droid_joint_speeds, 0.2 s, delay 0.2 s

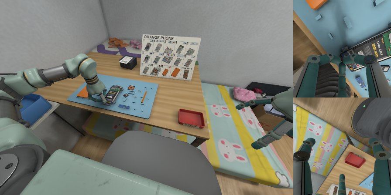R joints 113 67 -86 130 -113 130 109, 334 -307 197, 0 0 -100, 0 100 0, 142, tips 0 -82 147, 71 41 147, -71 41 147. L joints 80 71 -81 115 -129 113 7, 401 385 35, -3 0 -100, 100 1 -3, 6, tips 0 11 132, 10 -6 132, -10 -6 132. Torso joints 247. Base. Camera 100 20 500, 64 17 -75, 26 -97 0

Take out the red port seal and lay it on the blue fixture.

[0.00, 0.00, 0.00, 0.00, 0.00, 0.00, 0.00, 0.00, 0.000, 0.000, 0.000, 0.000, 0.000, 0.000, 0.000, 0.000, 0.000, -0.10, 0.04, -0.01, -0.04, 0.01, -0.15, -0.01, 1.00, 0.000, 0.000, 0.000, 0.000, 0.000, 0.000, 0.000, 0.000, 0.000, 0.000, 0.000, 0.000, 0.00]
